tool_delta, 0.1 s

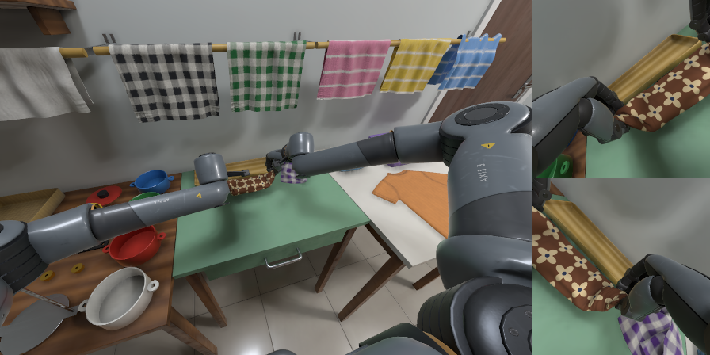R 30 461 578, -5 100 9, -52 -10 85, 0, tips 18 43 121, 25 59 124, 6 58 123, -14 42 56. L -162 457 491, -4 99 12, 28 12 -95, 3, tips 18 -40 122, 25 -59 124, 6 -59 124, -14 -43 56. Base. Head -17 40. Camera 1317, 0 64 77, 100 0 0

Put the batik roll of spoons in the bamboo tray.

R504514498498500503500t501512495i499492497m500495498r500499501 L493484500502500503497t501483493i499510496m500508496r500500500 B500500500
